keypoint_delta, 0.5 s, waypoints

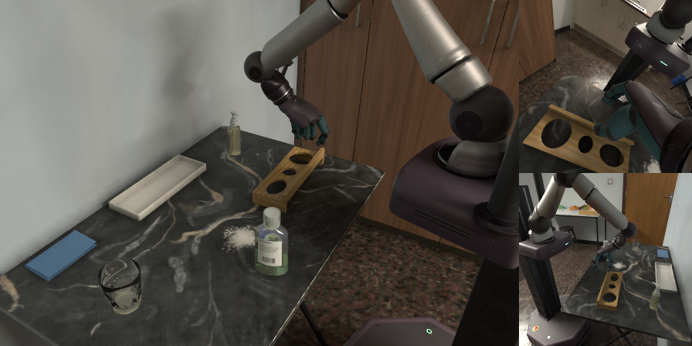R 131 574 1061, 13 97 20, 88 -2 -47, 46, tips 15 16 124, 23 77 125, 6 77 125, -10 40 66, -22 39 59. Base. Camera 1483, 0 54 84, 100 0 0

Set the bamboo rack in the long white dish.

R500553500503500499495500503t500500500i500500500m500501500r500500499l500499500 B500500500
